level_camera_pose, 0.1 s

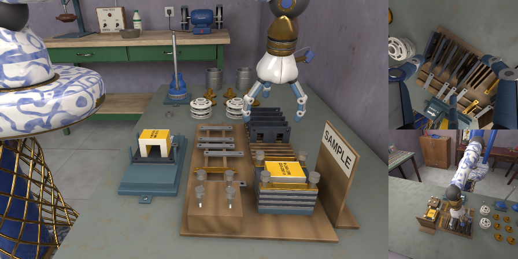R 181 255 583, 2 98 21, -8 21 -97, 121, tips 0 -69 147, 59 34 147, -60 34 146. Base. Camera 355, -2 47 88, 100 3 0
R545564396502598521492521403121t500500500i500500500m500500500 B500500500

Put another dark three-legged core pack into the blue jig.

R545568395502596529492529405121
